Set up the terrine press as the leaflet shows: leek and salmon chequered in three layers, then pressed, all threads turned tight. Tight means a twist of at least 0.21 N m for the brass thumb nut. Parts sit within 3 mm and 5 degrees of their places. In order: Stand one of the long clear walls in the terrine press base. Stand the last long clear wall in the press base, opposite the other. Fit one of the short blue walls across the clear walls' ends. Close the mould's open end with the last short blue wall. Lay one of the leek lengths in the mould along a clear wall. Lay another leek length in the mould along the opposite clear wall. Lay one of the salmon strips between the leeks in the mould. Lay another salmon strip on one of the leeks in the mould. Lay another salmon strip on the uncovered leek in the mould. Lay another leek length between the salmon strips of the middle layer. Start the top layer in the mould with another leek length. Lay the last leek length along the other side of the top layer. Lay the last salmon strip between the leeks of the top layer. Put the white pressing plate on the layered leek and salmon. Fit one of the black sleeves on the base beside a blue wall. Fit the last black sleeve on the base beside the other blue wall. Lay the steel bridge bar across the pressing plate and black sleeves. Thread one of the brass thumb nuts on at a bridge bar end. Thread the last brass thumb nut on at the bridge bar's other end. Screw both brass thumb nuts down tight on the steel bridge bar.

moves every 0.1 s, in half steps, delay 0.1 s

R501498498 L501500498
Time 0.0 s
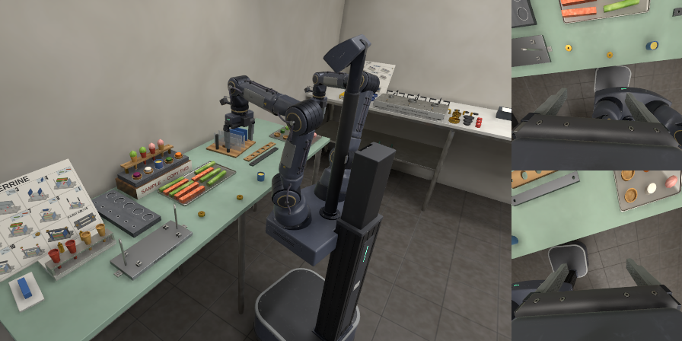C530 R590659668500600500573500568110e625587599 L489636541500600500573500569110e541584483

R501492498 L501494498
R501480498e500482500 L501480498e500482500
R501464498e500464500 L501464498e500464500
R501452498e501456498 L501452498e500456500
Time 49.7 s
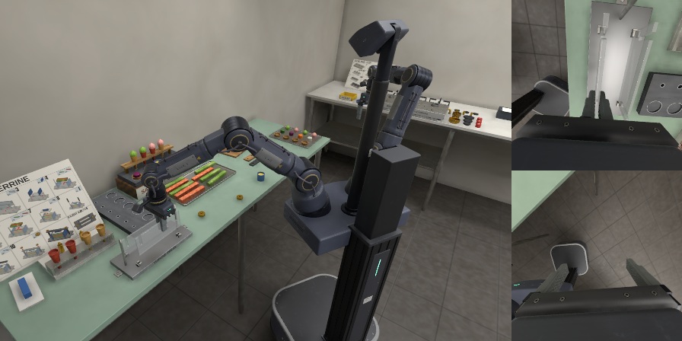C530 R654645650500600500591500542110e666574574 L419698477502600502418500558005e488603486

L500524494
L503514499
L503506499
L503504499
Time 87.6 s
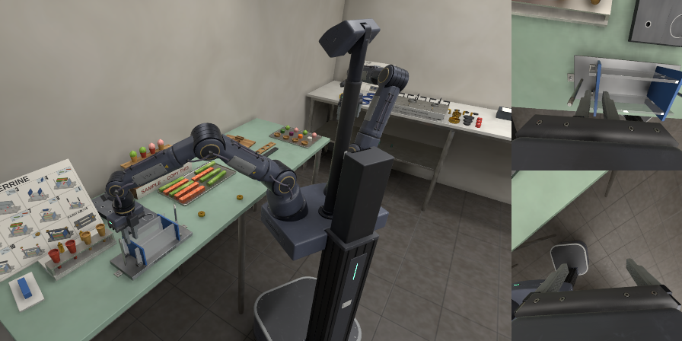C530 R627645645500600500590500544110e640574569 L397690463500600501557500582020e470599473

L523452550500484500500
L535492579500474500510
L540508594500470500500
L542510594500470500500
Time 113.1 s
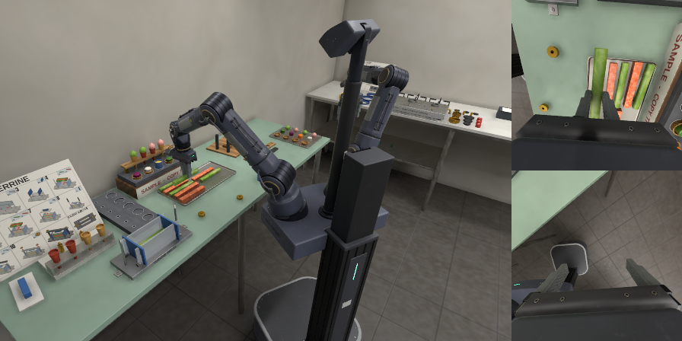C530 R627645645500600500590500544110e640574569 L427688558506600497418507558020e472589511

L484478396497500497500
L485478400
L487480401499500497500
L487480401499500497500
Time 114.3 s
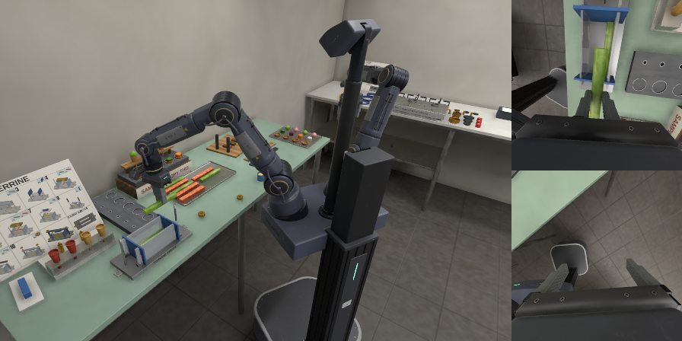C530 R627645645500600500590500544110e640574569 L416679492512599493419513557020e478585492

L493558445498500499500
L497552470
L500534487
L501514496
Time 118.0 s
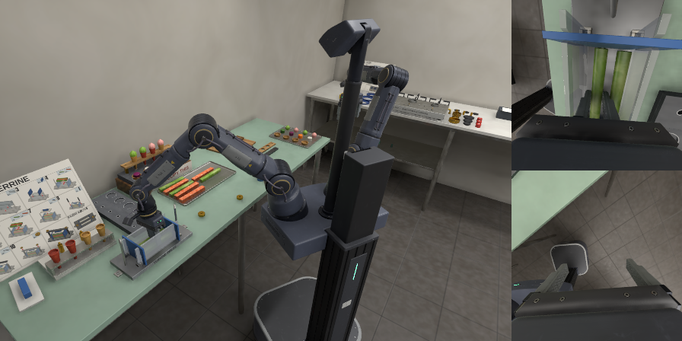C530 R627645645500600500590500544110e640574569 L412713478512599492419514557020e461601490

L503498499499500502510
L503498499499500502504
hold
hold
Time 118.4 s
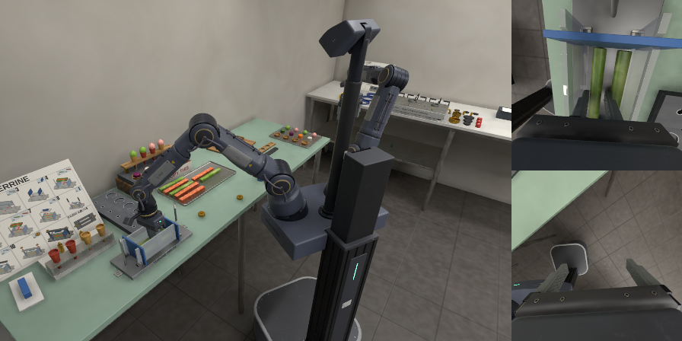C530 R627645645500600500590500544110e640574569 L412713479511599492419514557028e462601490

hold
hold
hold
hold
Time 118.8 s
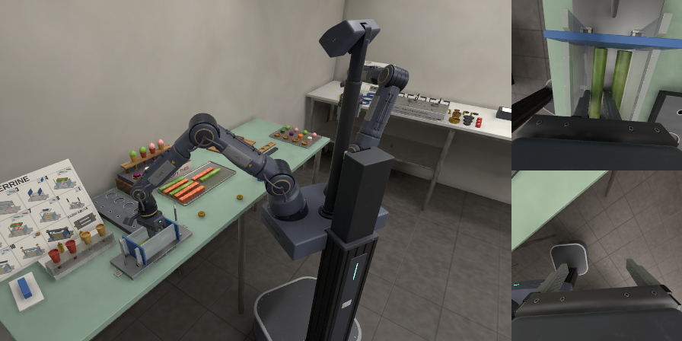C530 R627645645500600500590500544110e640574569 L412713478511599492419514557024e462601490

L500488500
L500476500
L503456499e519480494
L503442499502500501500
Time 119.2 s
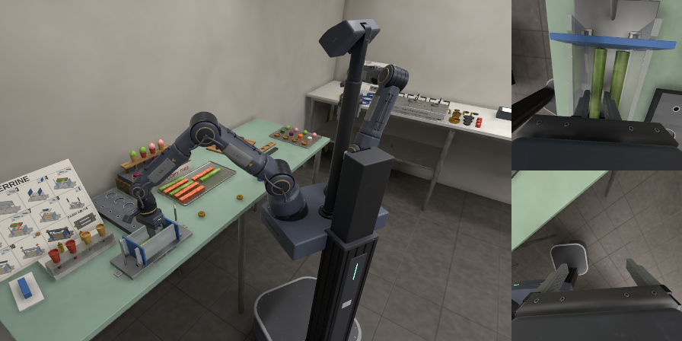C530 R627645645500600500590500544110e640574569 L412709479511599492419514557024e463599490

L502438501506500506500
L502444501510500514500
L504458495509502516500
L505470491508500513500
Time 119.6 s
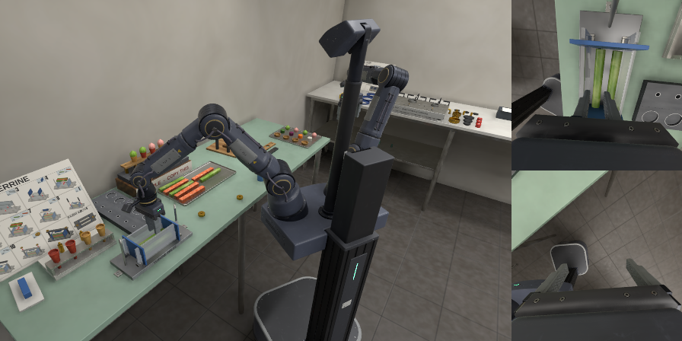C530 R627645645500600500590500544110e640574569 L412696478503600497419504558024e472590488

L507486485506500506500
L506496481504500501524
L504500487
hold
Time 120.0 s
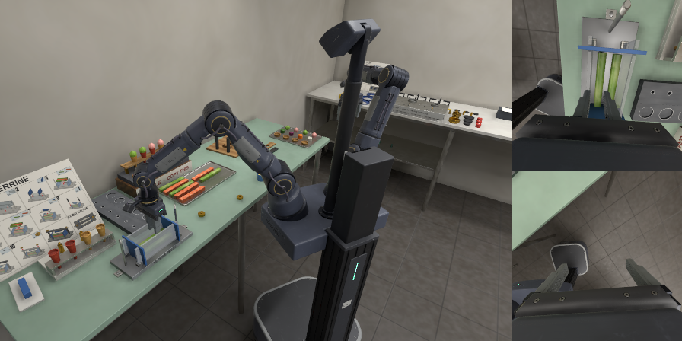C530 R627645645500600500590500544110e640574569 L413695475500600501419500558024e474589486

hold
hold
L501498498
L501500498
L503508499
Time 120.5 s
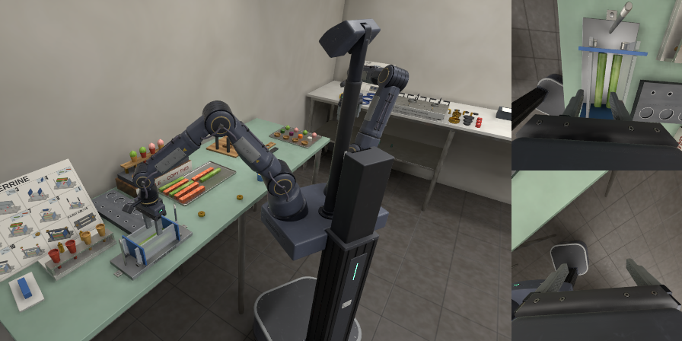C530 R627645645500600500590500544110e640574569 L413695475500600500419500558048e474589486

L503520499
L503540499
L503554499
L503556499
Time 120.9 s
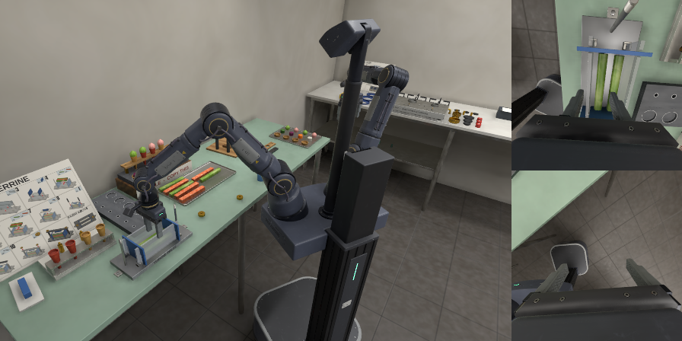C530 R627645645500600500590500544110e640574569 L413701475500600501419500558048e470592486

L500550500
L500540500
L503532499
L503524499
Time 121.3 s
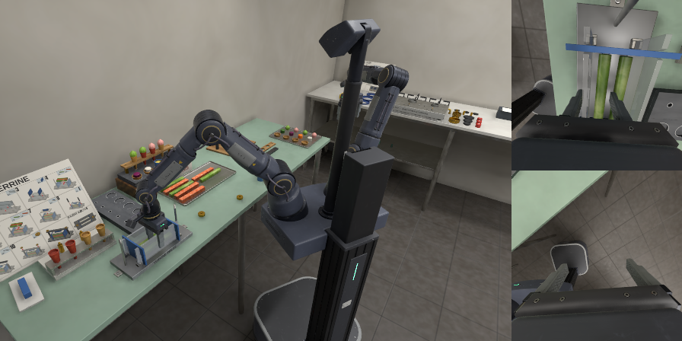C530 R627645645500600500590500544110e640574569 L413712475500600501419500558048e466597485

L503518499
L503510499
hold
hold
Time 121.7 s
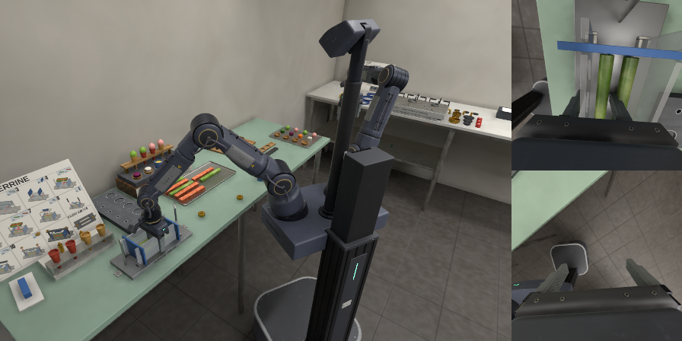C530 R627645645500600500590500544110e640574569 L413716475500600500419500558048e465599485

L508496494
L516498489
L516498489
L513498492
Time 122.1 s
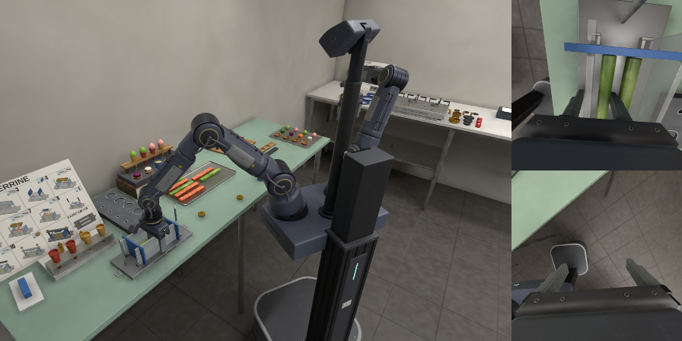C530 R627645645500600500590500544110e640574569 L415715474500600500419500558048e466598484

L508498494
hold
L500498500
L497498503
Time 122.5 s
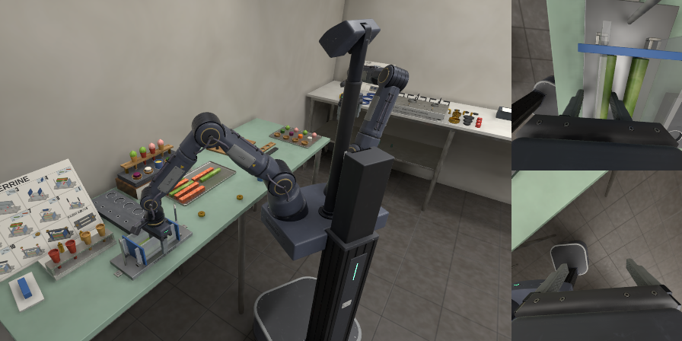C530 R627645645500600500590500544110e640574569 L416715473500600501419500558048e466597484

L497498503
hold
hold
L503498499
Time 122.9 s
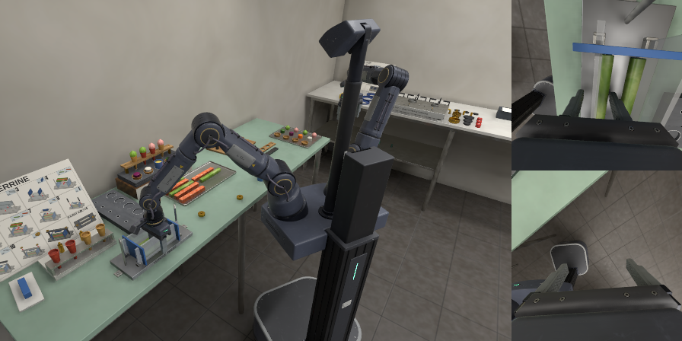C530 R627645645500600500590500544110e640574569 L416715474500600500419500558048e466598484

L503496499
L503486499
L503470499
L501444498
L502422501
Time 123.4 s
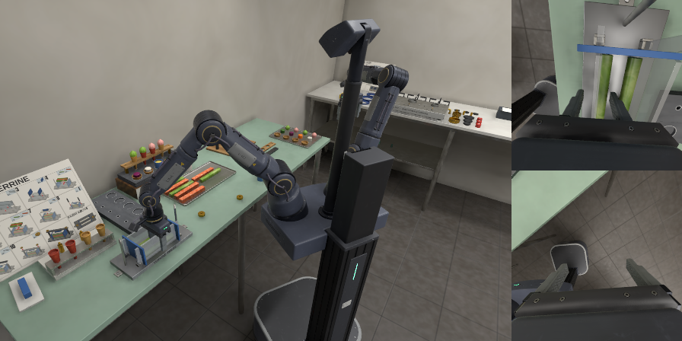C530 R627645645500600500590500544110e640574569 L416709473500600500419500558048e469594485

L503408509e546456509
L505406523e549456512
L511424548e542464518
L515440575500502500482
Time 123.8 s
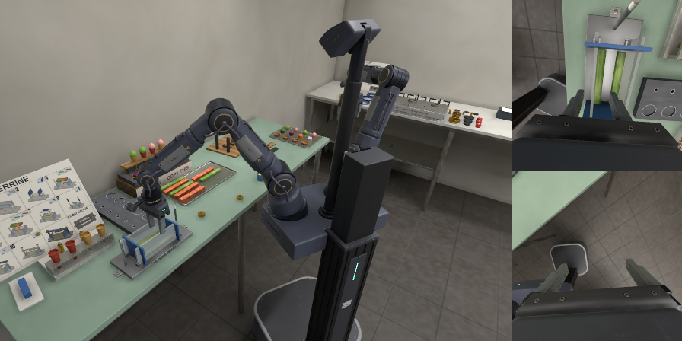C530 R627645645500600500590500544110e640574569 L417690479500600501419500558048e479585488

L520454587
L522462592
L521472595
L522480598
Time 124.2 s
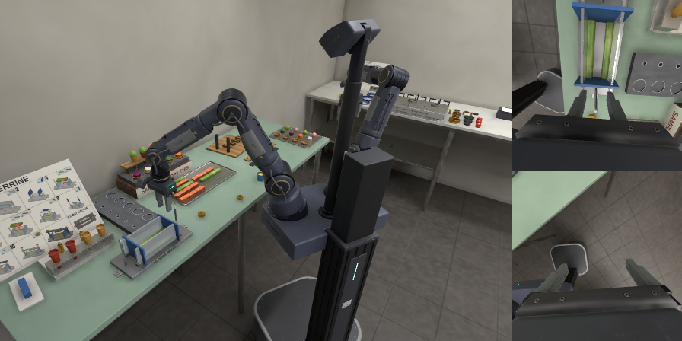C530 R627645645500600500590500544110e640574569 L421682499500600500419500559030e486580492

L522494600500502500500
L520508597
L520518597
L522522594
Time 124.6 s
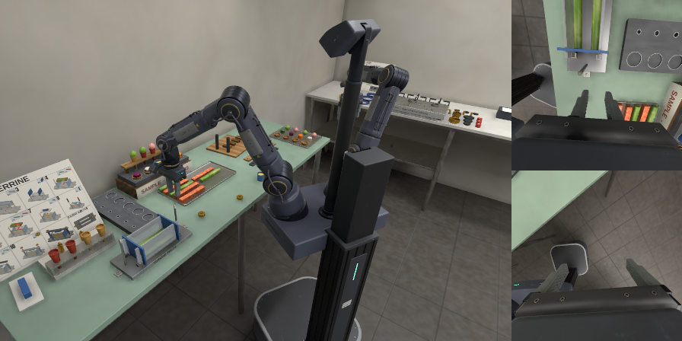C530 R627645645500600500590500544110e640574569 L425683521500600500420500559030e485580496

L522526594
L520528593500502500500
L520528593
L522528594e464524532
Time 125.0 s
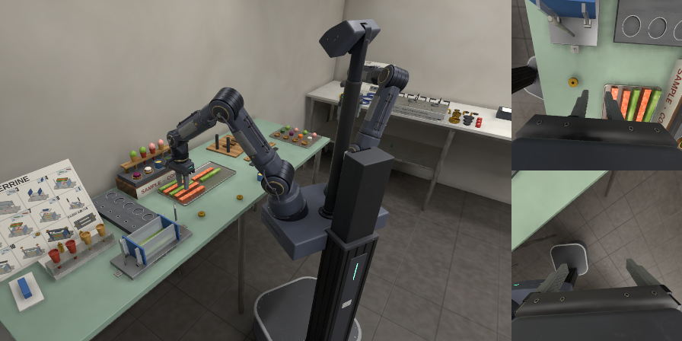C530 R627645645500600500590500544110e640574569 L430689542500600499420501560030e478584502

L522528594503502499500
L520528591
L520526591
L516522577
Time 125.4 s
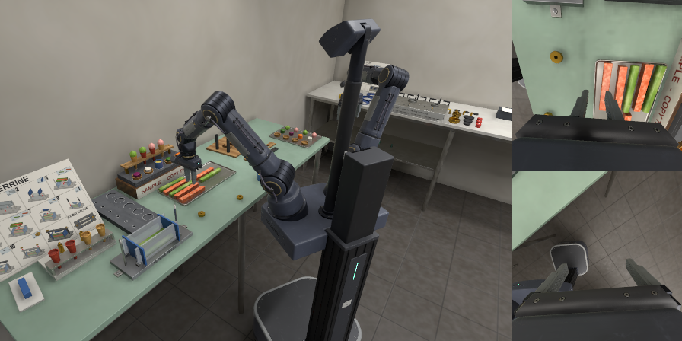C530 R627645645500600500590500544110e640574569 L434695563501600500421501561030e471590512

L512516552
L509510530
L506504515
L501500504
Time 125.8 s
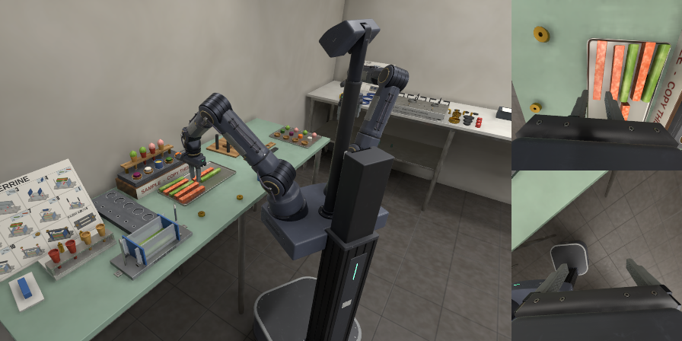C530 R627645645500600500590500544110e640574569 L436698571501600500421501561030e469593518

hold
hold
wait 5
L497510495
L496526492
